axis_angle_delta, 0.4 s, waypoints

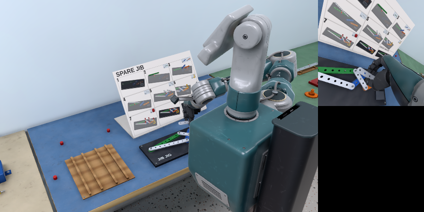R 435 -232 888, 0 -1 -100, 87 -49 1, 14, tips 15 31 124, 24 60 126, 6 61 125, -10 41 59, -21 41 53. Base. Camera -286 535 1615, 65 -54 -53, -65 -76 -2

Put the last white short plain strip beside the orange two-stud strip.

position: 0.2 -6.3 -2.5; rotation: -0.06 -0.17 -0.98 2.6; gripper: 0.0; thumb: 0.1 0.7 -0.2; index: -0.1 -0.4 -0.1; middle: 0.0 -0.3 -0.1; ring: 0.0 0.0 0.0; little: 0.0 0.0 0.0
base: 0.0 0.0 0.0
